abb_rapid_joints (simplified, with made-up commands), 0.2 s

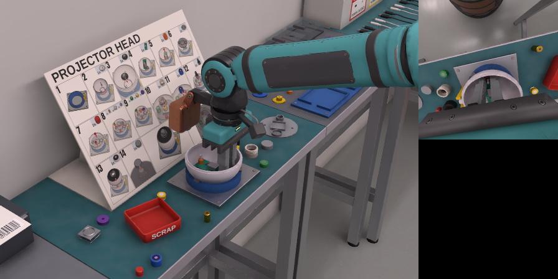R joints -5 -1 113 0 68 -2, 619 47 47, 0 0 -100, -12 99 0, 11. Camera -72 837 803, 57 -61 -55, -73 -69 1
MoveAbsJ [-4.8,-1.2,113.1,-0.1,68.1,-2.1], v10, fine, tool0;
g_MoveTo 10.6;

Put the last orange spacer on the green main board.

g_MoveTo 20.6;
